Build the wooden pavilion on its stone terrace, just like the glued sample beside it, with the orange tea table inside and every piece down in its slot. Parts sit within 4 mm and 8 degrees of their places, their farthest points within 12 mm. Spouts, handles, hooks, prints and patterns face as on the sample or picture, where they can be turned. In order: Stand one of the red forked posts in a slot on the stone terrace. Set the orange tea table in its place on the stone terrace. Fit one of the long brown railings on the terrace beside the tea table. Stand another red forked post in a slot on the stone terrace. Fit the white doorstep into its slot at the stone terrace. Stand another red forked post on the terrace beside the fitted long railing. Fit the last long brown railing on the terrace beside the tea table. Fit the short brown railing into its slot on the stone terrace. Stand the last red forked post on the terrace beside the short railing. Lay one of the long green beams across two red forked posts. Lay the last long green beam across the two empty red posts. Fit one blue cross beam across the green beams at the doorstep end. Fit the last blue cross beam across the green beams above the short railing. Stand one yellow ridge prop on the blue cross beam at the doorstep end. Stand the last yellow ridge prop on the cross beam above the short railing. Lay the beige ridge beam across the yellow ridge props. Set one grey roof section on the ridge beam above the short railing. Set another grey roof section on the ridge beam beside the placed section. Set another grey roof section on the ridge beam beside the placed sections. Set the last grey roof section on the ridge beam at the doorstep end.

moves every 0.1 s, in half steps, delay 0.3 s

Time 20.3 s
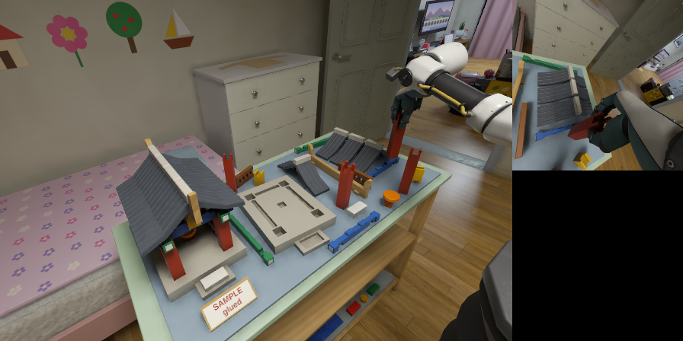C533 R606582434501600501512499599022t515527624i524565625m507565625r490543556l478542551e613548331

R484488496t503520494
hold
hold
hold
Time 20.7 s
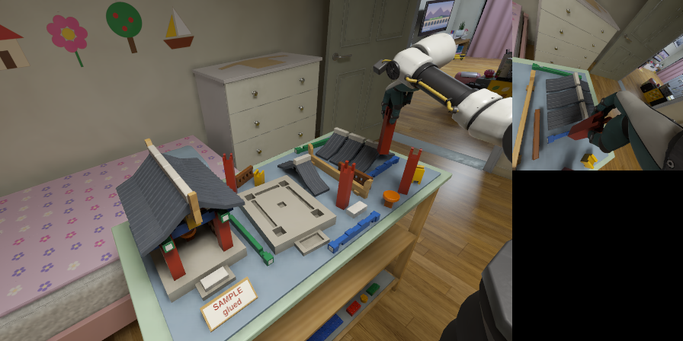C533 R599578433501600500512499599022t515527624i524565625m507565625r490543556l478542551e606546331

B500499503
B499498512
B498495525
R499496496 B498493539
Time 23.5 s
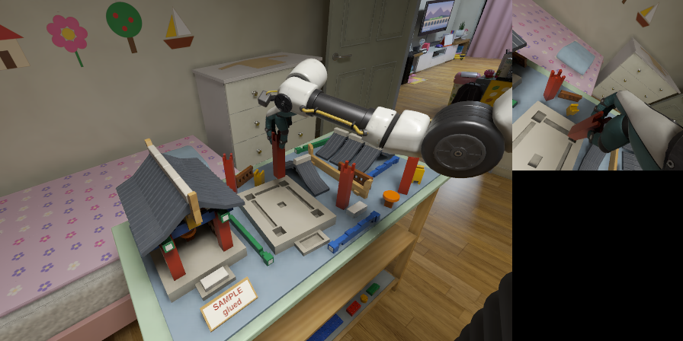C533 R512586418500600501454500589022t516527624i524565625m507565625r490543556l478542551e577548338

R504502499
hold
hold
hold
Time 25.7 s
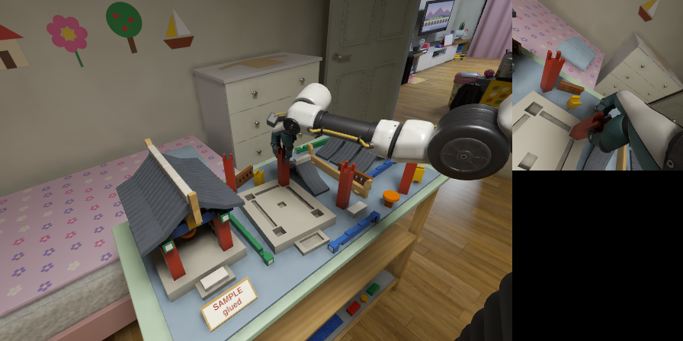C533 R515599420499600501454499589022t516527624i524565625m507565624r490543556l478542551e580550339

R501508496
hold
hold
R501502496
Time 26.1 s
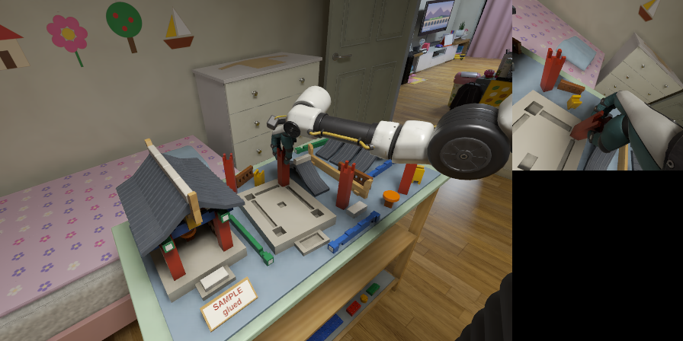C533 R515600420499600501454499589022t516527624i524565625m506565624r490543556l478542551e580550339

R501496496t501515496i499492498m500494498
Rt500505499i499497499m500498499
Rt500499500i500501500m500501500
Rt500497500i500503500m500503500
Rt500495500i500505500m500505500
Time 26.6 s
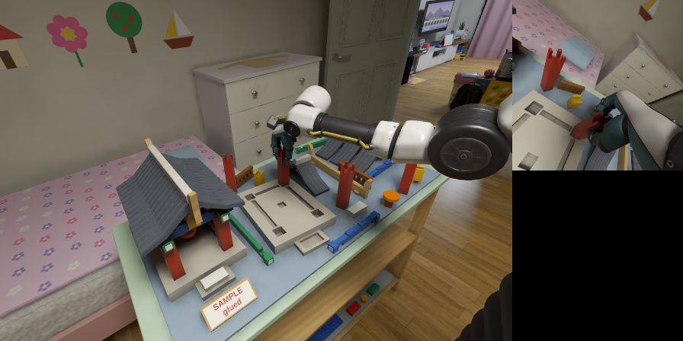C533 R515600420499600500454499589023t516527624i524565625m506565625r490543556l478542551e580550338

Rt500493500i500508500m500507500r500498504l500499504
Rt500496500i500506500l500499503
Rr500498507l501498506
R500490498t499500500l500499503
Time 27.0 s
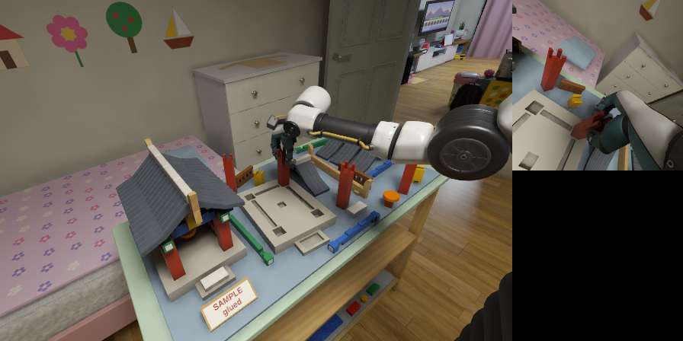C533 R515600420499600500454499589031t516523624i524569625m506569625r490543556l478542551e580550338

R501472498l500500503
R501450498r500500502l500500502
R501440498r500500502
R503444497
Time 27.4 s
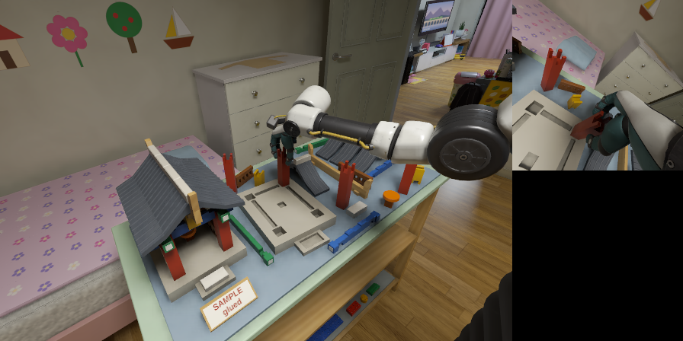C533 R515600420499600500454499589039t515520624i524574625m506574625r490541563l478540557e580550338

R515456500r500500502l501500501
R532468502t500493500i500507500m500507500
R557482504500502500500t500492500i500508500m500509500
R579494503
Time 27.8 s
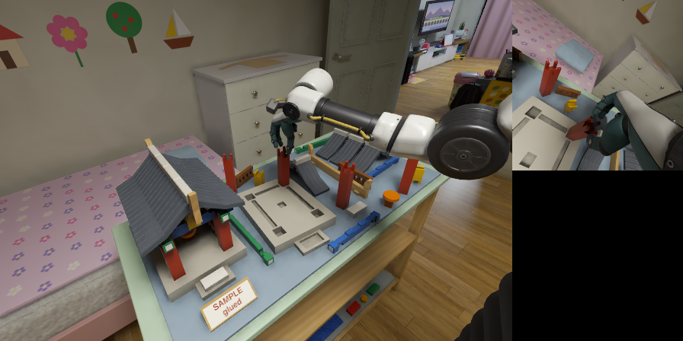C533 R516589420499600501454499589039t515520624i524574625m506574625r490541565l478539558e580550339

R594508497500502500500
R604518488500502498500
R607526481500504498500
R605528476
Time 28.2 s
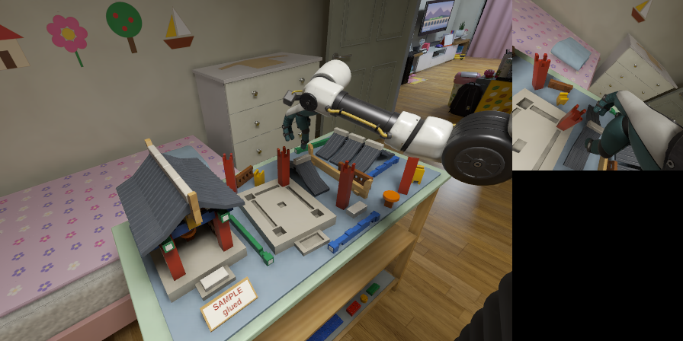C533 R528587421499600501455499589054t515513624i524581625m506582625r490541566l479540559e589554340

R604530472498502500500
R601530468498502500500
R602532464
R599530461500504498500
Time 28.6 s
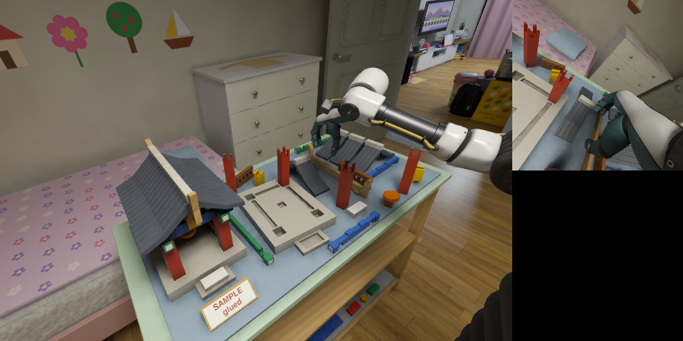C533 R549593418500600501456499590055t515512624i524581625m506582625r490541566l479540559e611562338

R598532457
R595534453
R588536449498502500500
R578538447
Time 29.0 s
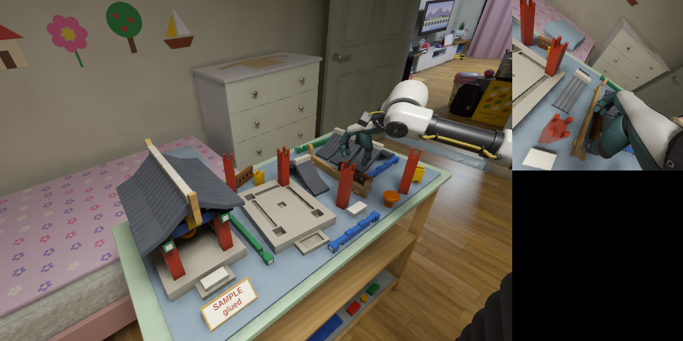C533 R570599410500600500458500591055t515512624i524581625m506582625r490541566l479540559e637562335

R560542450500502498500
R540542455500502498500
R518536466
R507528478
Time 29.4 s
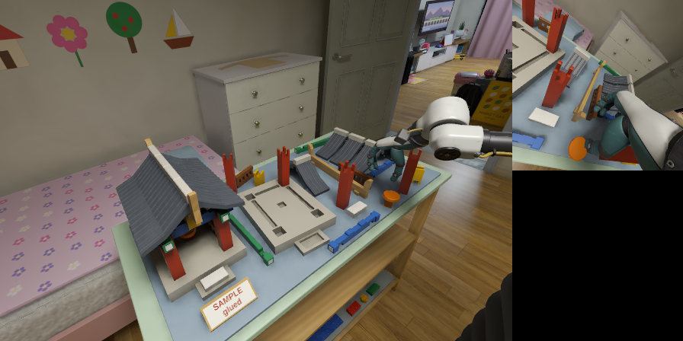C533 R588607400500600500459500591055t515512624i524581625m506582625r490541566l479540559e661554331

R501516487
hold
hold
R498498500
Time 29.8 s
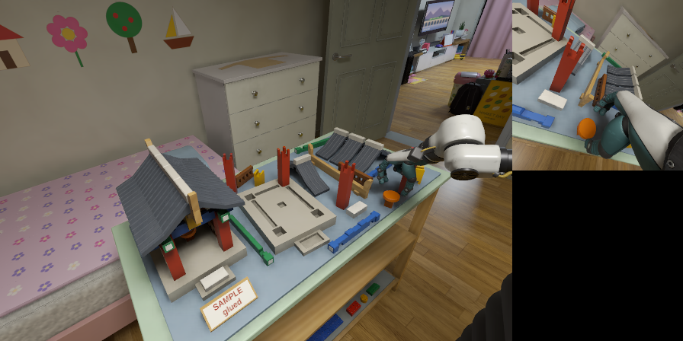C533 R592615394500600499460501592055t515512624i524581625m506582625r490541566l479540559e665554324

hold
hold
hold
R494498501
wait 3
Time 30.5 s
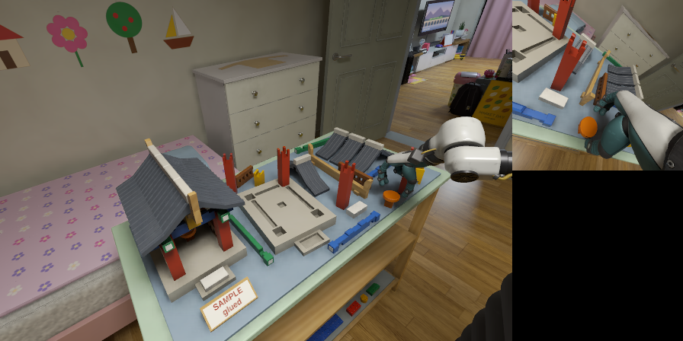C533 R592615394501600499460501592055t515512624i524581625m506582625r490541566l479540559e665555323

R498514500
R499532502
R499536502
R498526500
